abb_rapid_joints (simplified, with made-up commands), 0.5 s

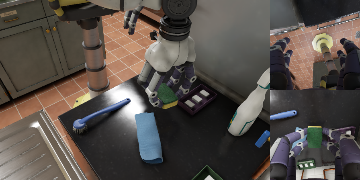R joints 115 -6 -119 61 -52 78 141, 768 97 941, -1 0 -100, -9 100 0, 49, tips 29 -36 234, 29 39 234, -29 38 234, -29 -38 234. L joints -25 147 48 133 133 -63 159, 412 220 1027, 0 0 -100, 0 -100 0, 202, tips 29 117 235, 29 -117 234, -29 -117 234, -29 117 234. Torso joints 548. Camera 1205 -209 1467, -66 28 -70, 39 92 0
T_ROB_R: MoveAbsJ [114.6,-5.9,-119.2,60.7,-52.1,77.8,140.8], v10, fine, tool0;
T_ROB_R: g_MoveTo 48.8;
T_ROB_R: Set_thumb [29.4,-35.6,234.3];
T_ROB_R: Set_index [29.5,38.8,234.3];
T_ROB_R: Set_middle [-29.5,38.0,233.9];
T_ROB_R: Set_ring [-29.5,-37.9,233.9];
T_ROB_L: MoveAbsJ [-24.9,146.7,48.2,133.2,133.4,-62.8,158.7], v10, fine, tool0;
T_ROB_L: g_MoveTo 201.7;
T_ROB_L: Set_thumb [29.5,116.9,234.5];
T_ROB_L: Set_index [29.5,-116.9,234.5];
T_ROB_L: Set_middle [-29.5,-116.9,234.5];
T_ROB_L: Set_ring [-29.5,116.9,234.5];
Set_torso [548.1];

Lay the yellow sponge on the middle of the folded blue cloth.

T_ROB_R: MoveAbsJ [112.3,-3.0,-123.1,54.9,-51.7,78.3,148.0], v300, fine, tool0;
T_ROB_R: g_MoveTo 33.9;
T_ROB_R: Set_thumb [29.4,-33.0,233.3];
T_ROB_R: Set_index [29.5,34.2,233.4];
T_ROB_R: Set_middle [-29.5,33.6,233.0];
T_ROB_R: Set_ring [-29.5,-33.4,232.9];
T_ROB_L: MoveAbsJ [-24.9,146.7,48.2,133.2,133.4,-62.9,158.7], v10, fine, tool0;
